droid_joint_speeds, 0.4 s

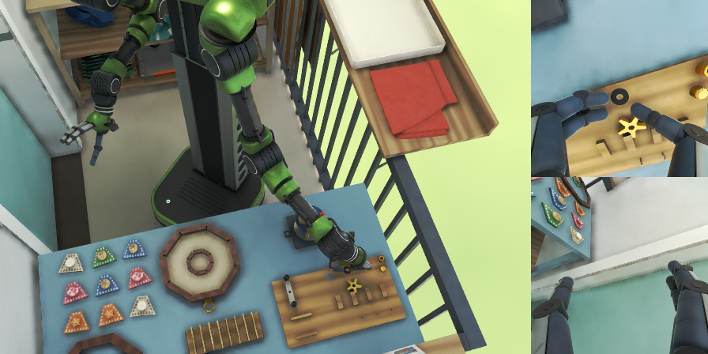R joints -10 -45 138 7 -49 12, 391 -168 226, 99 7 -15, 16 -26 95, 126, tips 0 -75 146, 12 74 147, -12 74 147. L joints 69 18 71 -33 -59 -127, 223 759 29, -2 5 -100, -38 92 5, 27, tips 0 22 129, 12 -21 130, -12 -21 131. Torso joints 756. Base. Camera 811 724 1674, -40 -20 -89, -51 86 3

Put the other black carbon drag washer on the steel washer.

[0.00, 0.00, 0.00, 0.00, 0.00, 0.00, 0.00, 0.000, 0.000, 0.000, 0.000, 0.000, 0.000, 0.000, 0.000, 0.000, 0.00, 0.01, -0.02, 0.00, 0.01, 0.01, 0.79, 0.000, 0.000, 0.000, 0.000, 0.000, 0.000, 0.000, 0.000, 0.000, 0.000, 0.000, 0.000, 0.000]
